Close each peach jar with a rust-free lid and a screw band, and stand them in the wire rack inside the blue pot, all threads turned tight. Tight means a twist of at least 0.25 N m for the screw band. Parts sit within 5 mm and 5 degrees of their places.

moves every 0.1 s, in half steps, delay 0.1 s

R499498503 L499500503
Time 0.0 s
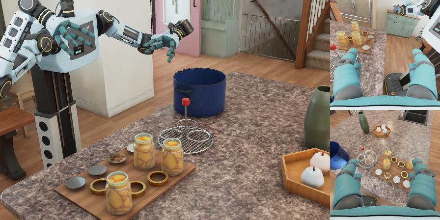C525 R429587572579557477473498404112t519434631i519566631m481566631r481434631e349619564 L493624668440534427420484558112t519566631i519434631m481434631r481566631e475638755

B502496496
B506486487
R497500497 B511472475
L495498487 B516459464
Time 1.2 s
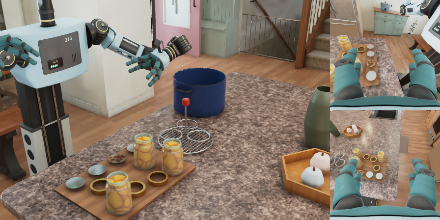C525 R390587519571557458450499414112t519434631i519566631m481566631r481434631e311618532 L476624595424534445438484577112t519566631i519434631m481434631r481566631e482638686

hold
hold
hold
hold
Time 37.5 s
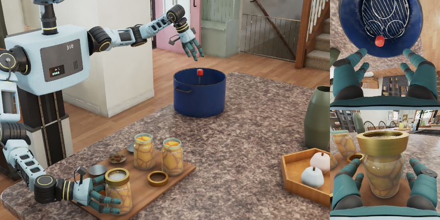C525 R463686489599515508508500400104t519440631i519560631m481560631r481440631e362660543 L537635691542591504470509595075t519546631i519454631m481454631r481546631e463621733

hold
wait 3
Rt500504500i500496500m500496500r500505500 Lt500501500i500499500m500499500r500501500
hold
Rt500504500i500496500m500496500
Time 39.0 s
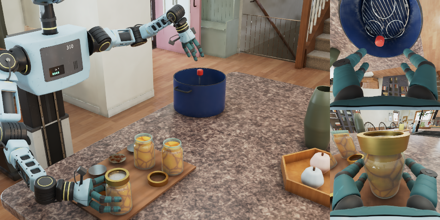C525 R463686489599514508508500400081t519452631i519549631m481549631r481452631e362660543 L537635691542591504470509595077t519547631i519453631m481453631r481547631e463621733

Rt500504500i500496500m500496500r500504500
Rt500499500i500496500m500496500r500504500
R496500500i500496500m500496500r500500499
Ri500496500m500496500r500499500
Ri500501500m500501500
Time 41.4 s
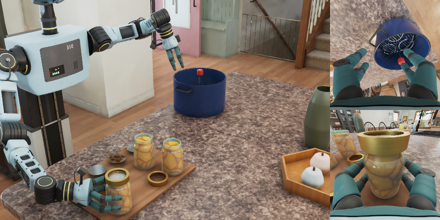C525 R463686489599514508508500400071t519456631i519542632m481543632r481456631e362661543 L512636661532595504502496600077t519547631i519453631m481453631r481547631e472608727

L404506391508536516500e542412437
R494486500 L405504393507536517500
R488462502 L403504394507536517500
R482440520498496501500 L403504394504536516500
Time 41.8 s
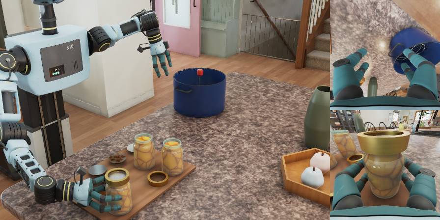C525 R463686489599515508508500400071t518456631i519543632m481543632r481456631e361661543 L497638643524597503522491597077t519547631i519453631m481453631r481547631e479593715

R474426555497488503500 L401506395504536516500
R472434594497480508500e422510502 L402506396502536516500e521430389
R474454626497474510500e426510507 L402506396502536516500
R480476641497468510500e437508509 L406506395501536514500
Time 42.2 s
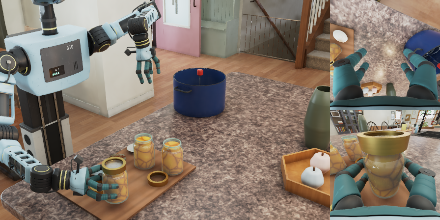C525 R460677495598517512512499401071t518456631i519543632m481543632r481456631e352663544 L483639627518598503539490591077t519547631i519453631m481453631r481547631e482584703

R482490647497466510500e449508513 L405506393501538514500
R482494647498466507500e458506514 L407506392499538515500
R482496647500466504500e465506516 L405506393499538515500
R482496647499464503500 L406510395498536516500
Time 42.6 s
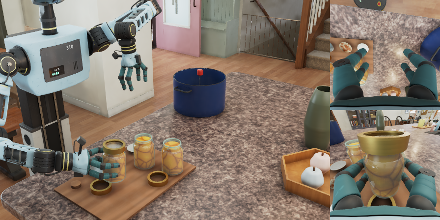C525 R456674521592524530531499405071t518456631i519542632m481543632r481456631e340664546 L467640608510600502560493580077t519547631i519453631m481453631r481547631e483575677

R482496647501464502500 L406516397497536514500
R482494647502464499500 L419528411496532512500
R482496647502464499500 L441538435497524510500
R482496647503464497500 L464538462
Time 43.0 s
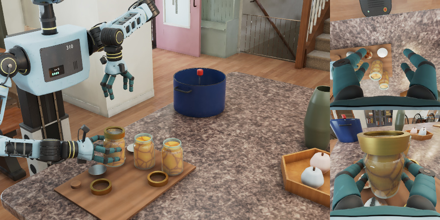C525 R454674542586525545547500412071t518456631i519542632m481543632r481456631e337665549 L454642593503600501573497568077t519547631i519453631m481453631r481547631e481575663

R482496648504466494500 L483526483497506503500
R484496646506466493500
R483496644507466491500
R484498631507470491500
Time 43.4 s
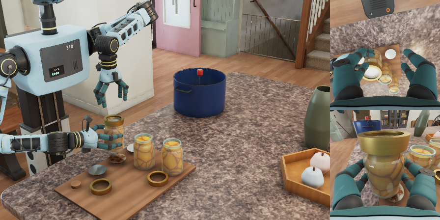C525 R450674569575522563564501423071t518456631i519542632m481543632r481456631e335669554 L449647588501600500577499564077t519547631i519453631m481453631r481547631e480578656

R487498610507476491500
R491496576504482494500
R495496543
R496496519
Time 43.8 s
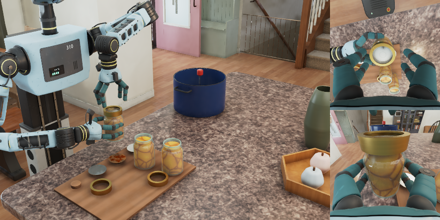C525 R448674585567517572573500432071t518456631i519542632m481543632r481456631e336671558 L449647588501600500577499564077t519547631i519453631m481453631r481547631e480578656

hold
hold
hold
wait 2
R501498504 L500498504
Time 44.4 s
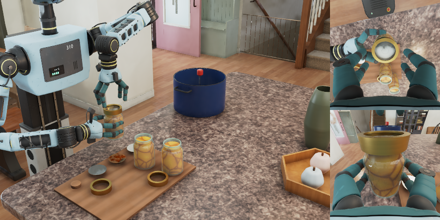C525 R448674587565517574575500434071t518456631i519542632m481543632r481456631e336671558 L449647588501600500577500564077t519547631i519453631m481453631r481547631e480578656

L500500506
hold
L500500504
R499496503
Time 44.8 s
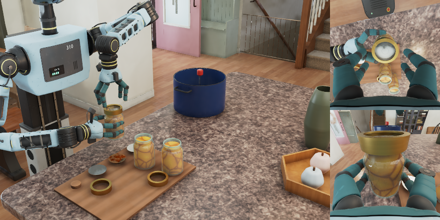C525 R448675587565517574575500434071t518456631i519542632m481543632r481456631e337671558 L450647588501600500577500564077t519547631i519453631m481453631r481547631e480578657

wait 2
L499510503500496500500
L498524505500492500500
L498534505500488500500
L496540506498488501500
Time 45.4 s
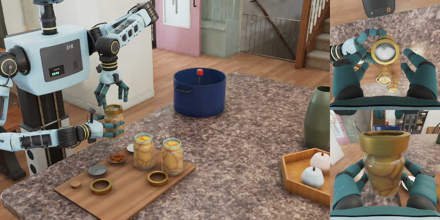C525 R448674587565517574575500434071t518456631i519542632m481543632r481456631e337671558 L450650588500600500575500566077t519547631i519453631m481453631r481547631e480578656

L498538505498486501500
L496536506498488501500
L498524505500492500500
hold
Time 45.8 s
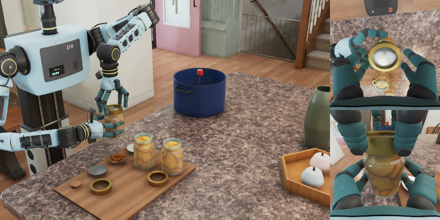C525 R448674587565517574575500434071t518456631i519542632m481543632r481456631e337671558 L449656589500600500570500571077t519547631i519453631m481453631r481547631e481580656

hold
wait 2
Lt500495500i500505500m500504500r500495500
hold
Li500505500m500504500r500495500
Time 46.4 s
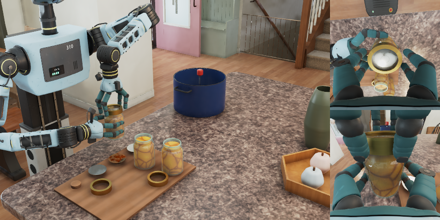C525 R448675587565517574575500434071t518456631i519542632m481543632r481456631e337671558 L449657589500600500570500572071t519543631i519456631m481455631r481544631e481581655

L499498503500502500500t500495500i500505500m500505500r500495500
Lt500495500i500505500r500495500
Lt500495500i500505500m500505500r500495500
L499500503500502500500t500500499i500505500m500505500r500495500
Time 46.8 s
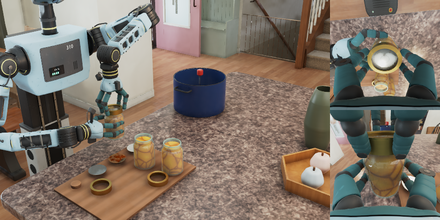C525 R448674587565516574575500434071t518456631i519542632m481543632r481456631e337671558 L449657589500600500570500571063t519539631i519460631m481459631r481539631e481581655

Lt500501500i500499500m500500499r500499500
L497498503500526500500t500491499i500514499m500513499r500486499
L497498503500566500500t500480497i500528494m500527495r500472494
L497498503500604500500t500474494i500539488m500539489r500461488
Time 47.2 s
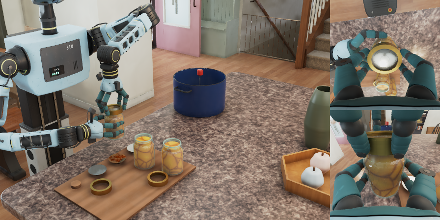C525 R448674587566516574575500434071t518456631i519542632m481543632r481456631e337671558 L449657589500600500579500561060t519537631i519462631m481462631r481537631e482582655

L499500503498626501500
L499498503500634500500i500538489
L499498503500638500500
L497498503500638500500
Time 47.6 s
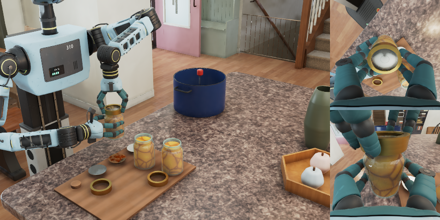C525 R448674588566516574575500434071t518456631i519542632m481543632r481456631e337671558 L450657589500600500600500493058t519536630i519462631m481462631r481536631e484586655

L497498503500638500500
L497498503500638500500
L497498503500638500500
L497498503500638500500
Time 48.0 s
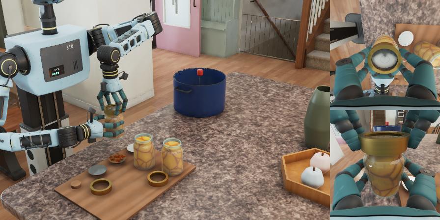C525 R448674588565516574575500434071t519456631i519542632m481543632r481456631e337671558 L449657589500600500566500425058t519536630i519462631m481462631r481536631e485590655

L499498503500638500500
L499498503500638500500
L499498503500638500500
R496498501499500498500 L497498503502638499500
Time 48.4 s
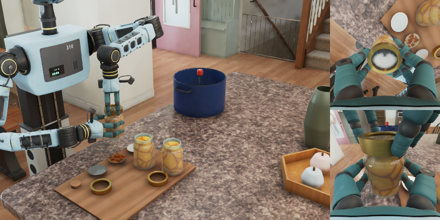C525 R449674588566516574575500434071t519456631i519542632m481543632r481456631e337671558 L449657589500600499503499400058t519536630i519462631m481462631r481536631e486593656

L500498504502638499500
L500498504502638499500
L500498504500638500500
L499500503499638498500
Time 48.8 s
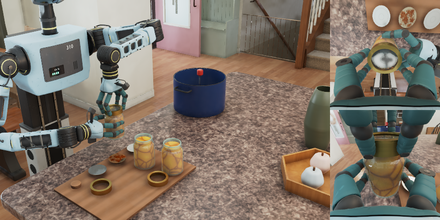C525 R449674588566516574575500433071t519456631i519542632m481543632r481456631e337671558 L449658589499600500425499434058t519536630i519462631m481462631r481536631e487597655

L499500503499638498500
L499502503499638498500
L499502503499638498500
L501502502499638498500
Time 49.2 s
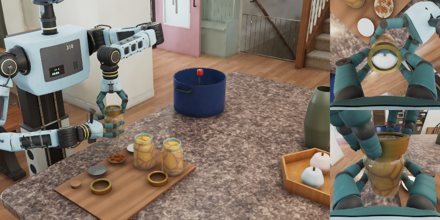C525 R448675587566516574575500433071t519456631i519543632m481543631r481456631e336671558 L449658589499600499400499506058t519536630i519462631m481462631r481536631e488600655

L501504502501638497500
L501504502501638497500
L499504503499638498500
L499504503500638500500
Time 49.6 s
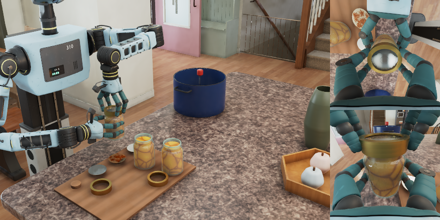C525 R448675587566516574575500433071t518456631i519543632m481543631r481456631e336671558 L449659589500600500434500575058t519536630i519462631m481462631r481536631e488602655

L499502503500638500500
L499502503499638498500
R499494503 L499502503499638498500
L499500503499614498500
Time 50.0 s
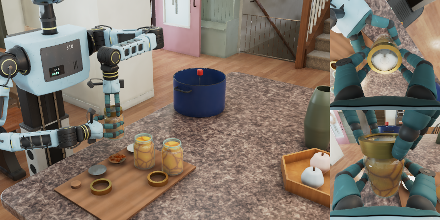C525 R448675587566516574575500433071t518456631i519543632m481543631r481456631e336671558 L449659589500600500496500600058t519536630i519462631m481462631r481536631e488604655

L499500503500574500500
hold
hold
hold
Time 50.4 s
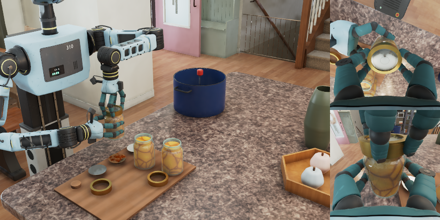C525 R448675588566516574575500433071t518456631i519542632m481543631r481456631e337671558 L449659589499600500537501593058t519536630i519462631m481462631r481536631e488605655

hold
Lt499483497i501529493m501529493r501472493
L498502501500498500500t500494500i500510499m500510499r500490499
Lt500501500i500499500m500499500r500501500
L498502501500490500500t500503500i500497500m500497500r500503500
L497500503500450500500t500504500i500495500m500495500r500505500
L497500503500406500500t500509500i500491500m500491500r500509500
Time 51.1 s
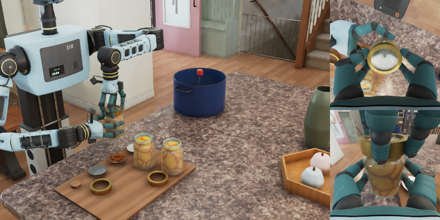C525 R449675587566516574575500434071t518456631i519542632m481543631r481456631e337671558 L449659589499600500535500594064t519539630i519460631m481460631r481539631e488605655

L497500503500372500500m500494500
L499498503500358500500t499505500i500497500r500505500e497486497
L499498503500354500500
L499498503500354500500t499499501
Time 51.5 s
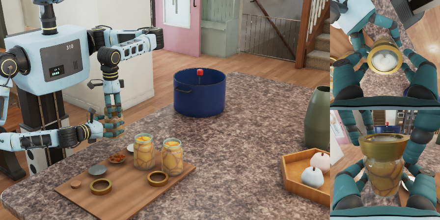C525 R449675588566516574575500434071t518456631i519542632m481543631r481456631e337671558 L449659589500600500467500594078t519547630i519453631m481454631r481546631e488604655

L496498501500354500500
L498498501500354500500
L499498503500354500500
L499498503500352500500
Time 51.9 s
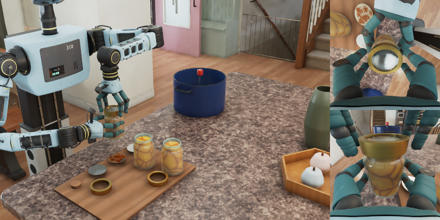C525 R448675587566516574575500434071t518456631i519542632m481543631r481456631e337671558 L449659589500600500408500540076t518546631i519453631m481454631r481546631e488603655

L497498503500352500500
L497500503500352500500e497486499
L497500503500354500500
L499498503500362500500
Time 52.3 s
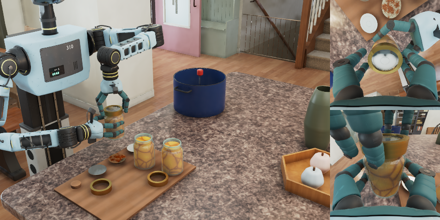C525 R449675587566516574575500434071t518456631i519542632m481543631r481456631e337671558 L449659589500600500414500449076t518546631i519454631m481454631r481546631e488601655

L499498503500400500500
L499498503500444500500
L499498503500478500500
hold
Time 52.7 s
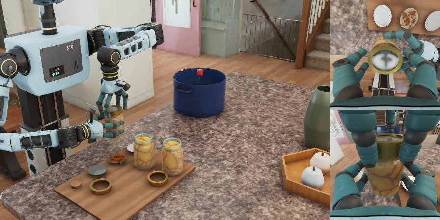C525 R448675587566516574575500434071t518456631i519542632m481543631r481456631e337671558 L449659589500600500444500417076t518546631i519454631m481454631r481546631e487600655

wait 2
Lt500496500i500505500m500505500r500495500
hold
L496500501500502500500i500505500m500505500r500495500
Lt500496500i500505500m500505500r500495500
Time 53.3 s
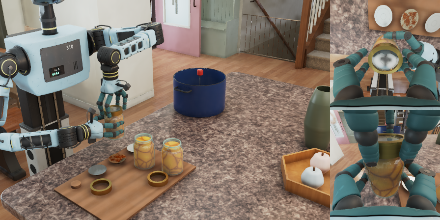C525 R448675588566516574575500434071t518456631i519542632m481543631r481456631e337671558 L449659589500600500444500417069t518543631i519457631m481457631r481543631e487600655

L497500503500502500500t500496500i500505500m500505500r500495500
L499498503500502500500t500496500i500505500m500505500r500495500
Lt500496500i500505500m500505500r500495500
L499500503500502500500t500496500i500507500m500507500r500492500
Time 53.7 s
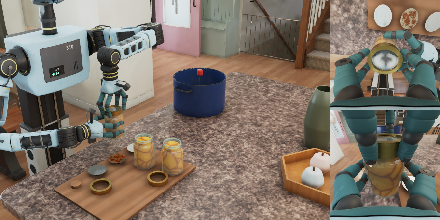C525 R448675587566516574575500434071t518456631i519542632m481543631r481456631e337671558 L449659589500600500443500418063t518540631i519461631m481461631r481540631e487600655

L499500503500522500500t500486498i500522497m500522497r500478497
L499502503500560500500t500477495i500535491m500535491r500465491
L499502503499594498500t500475494i500538489m500538489r500462489
L499504503499614498500
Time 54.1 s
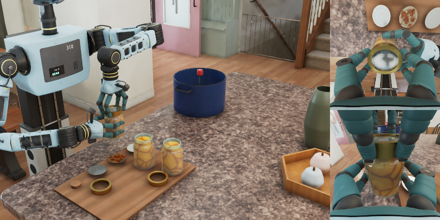C525 R449675587566516574575500433071t518456631i519542632m481543631r481456631e337671558 L449659589499600500429500429058t519537631i519463631m481463631r481537631e488601655

L497504503498622501500t500477495
L497504503500624500500
L499504503500624500500
L499502503500624500500
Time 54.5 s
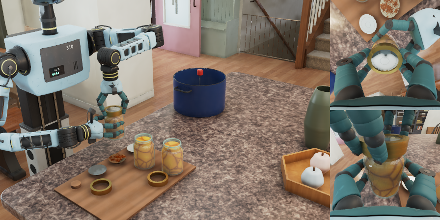C525 R448675588566516574575500433071t518456631i519542632m481543631r481456631e337671558 L449659589500600500401500490057t519536631i519463631m481463631r481537631e488603655

L499502503500624500500
L499502503500626500500
L497502503500626500500
L497502503501624502500
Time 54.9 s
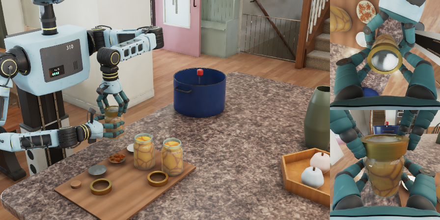C525 R449675588566516574575500433071t518456631i519543632m481543631r481456631e337671558 L449659589501600500413501549057t519536631i519463631m481463631r481537631e488604655

L499500503501614502500
L499502503501594502500
L499502503501570502500
L499502503501548502500
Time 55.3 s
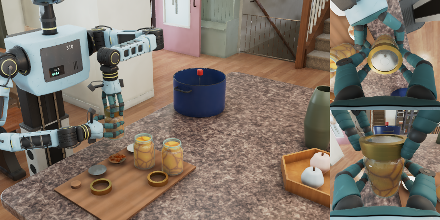C525 R449675588566516574575500433071t518456631i519543632m481543631r481456631e337671558 L449659589500600499466501594057t519536631i519463631m481463631r481537631e488605655

L497500503503532501500
R496494501499498498500 L497500503
hold
hold
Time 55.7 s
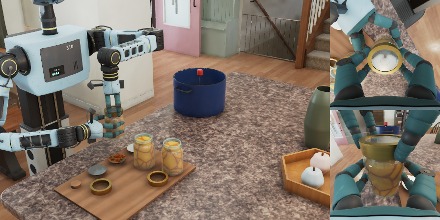C525 R449675587567516572573500432071t519456631i519542631m481542631r481456631e336671559 L449659589500600499481501598057t520536631i519463631m481463631r481537631e488606655

hold
R499498503t500519499i499471495m499471495r499530496
Rt500506500i500490500m500490500r500510500
Rt500499500i500501500m500501500r500499500
Rt500497500i500503500m500503500r500497500 Li501537488m501536489r501463489
